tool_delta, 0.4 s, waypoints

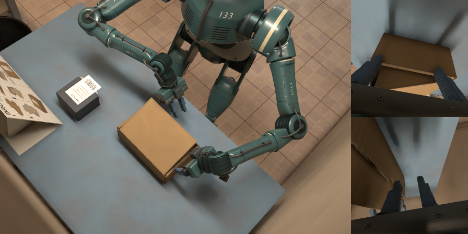R 133 1256 649, 39 80 -46, 70 7 71, 30. L 164 1267 461, -35 87 35, -71 0 -71, 100. Base. Camera 1359, 8 89 44, 100 -9 0

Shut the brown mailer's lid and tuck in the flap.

R538503549493500504500 L507499516500503500501 B500500500
